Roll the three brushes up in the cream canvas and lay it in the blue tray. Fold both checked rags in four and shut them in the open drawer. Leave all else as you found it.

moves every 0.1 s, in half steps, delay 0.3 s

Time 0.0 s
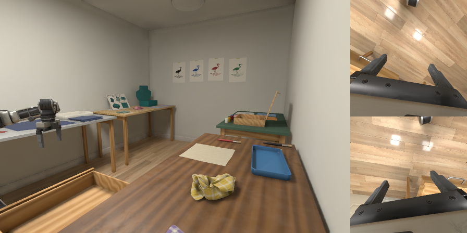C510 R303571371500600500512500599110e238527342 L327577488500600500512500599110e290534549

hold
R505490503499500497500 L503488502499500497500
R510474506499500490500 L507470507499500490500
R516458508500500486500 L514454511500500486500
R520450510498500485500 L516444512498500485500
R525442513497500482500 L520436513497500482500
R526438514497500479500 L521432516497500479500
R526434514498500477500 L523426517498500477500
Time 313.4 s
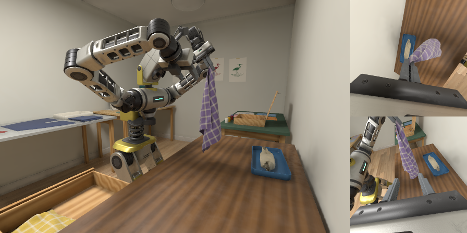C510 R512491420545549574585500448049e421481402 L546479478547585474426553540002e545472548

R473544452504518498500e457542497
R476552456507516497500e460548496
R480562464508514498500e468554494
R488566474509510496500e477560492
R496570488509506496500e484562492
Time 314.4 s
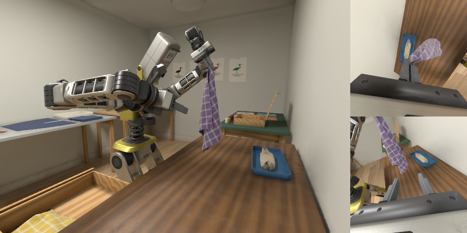C510 R503520404565536567571502430049e404507399 L546479478547585474425553540002e545472548

R533546559502484497500e535546489
R536542563502484497500e540540490
R533536564501484498500e539530491
R528528560498484499500e538524493
R522522554497486498500e537520495
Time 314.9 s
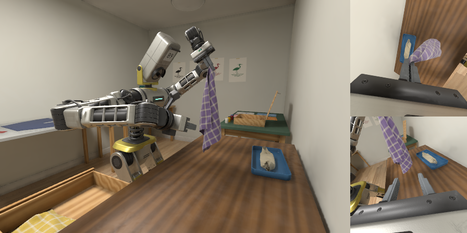C510 R512536417558531576579503439049e411523396 L546479478547585474426553540002e545472548

R518518547497488498500e529510495
R513514539497490498500e524506496
R509508527498492499500e518506497
R505504518e513504499
hold
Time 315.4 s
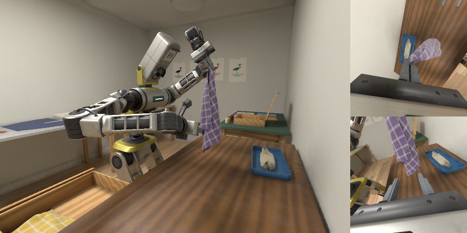C510 R519543432547531582587501450049e421529394 L547479478547585474425553540002e545472548

hold
hold
R502500501501500498480 L503500499500506500500
R502502504 L504500498500514500500e503498514
R503502507 L507500497502518501500e500492522
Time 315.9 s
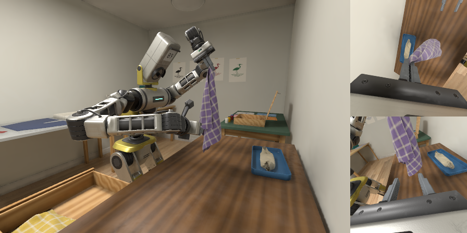C510 R520544435545532583588500452049e424530394 L546479478547585474426553540002e545472548

R502500508501500498500 L507500497500520500500e498490525
R502500508503500499500 L505500496500522500500e500494526
R504500509503500499500 L505500496500524500500e500494526
R504502509 L506500494499524502500e501496524
R505502508503500499500 L508500495499526502500e505504518
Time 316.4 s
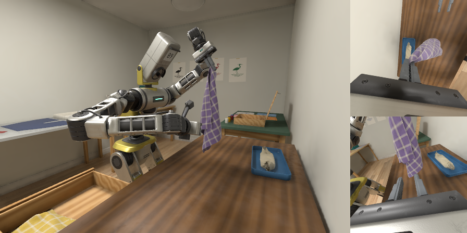C510 R521544437546530584588500452029e424530394 L548479477542585468432553551002e546471552

R505500508504500498500 L508498495500528500500
R504500509 L509500496500528500500
R504502509501500498500 L508500495500528500500
R505502510504500498500 L508500495500528500500
R505502510 L508500495500530500500
